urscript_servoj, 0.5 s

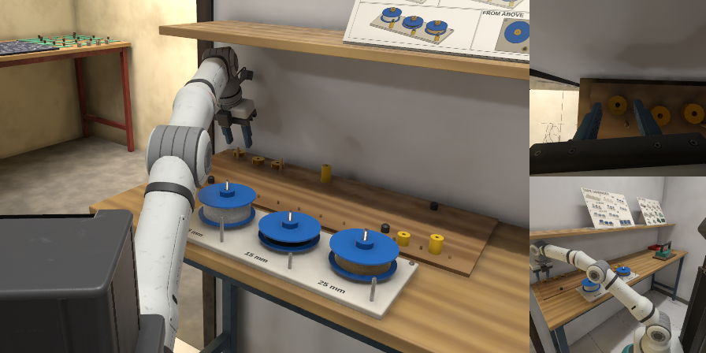R joints 11 45 37 -9 77 22, 792 -172 45, 33 -21 -92, -54 -84 0, 46. Torso joints 121. Base. Camera -397 -123 438, 92 -9 -38, -9 -100 3
servoj([0.1883, 0.7843, 0.6396, -0.1506, 1.3455, 0.3877])
rq_move(149)
set_torso([0.121])
set_base([0.000, 0.000, 0.0000])

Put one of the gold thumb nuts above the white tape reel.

servoj([0.1888, 0.7927, 0.6441, -0.1476, 1.3329, 0.3802])
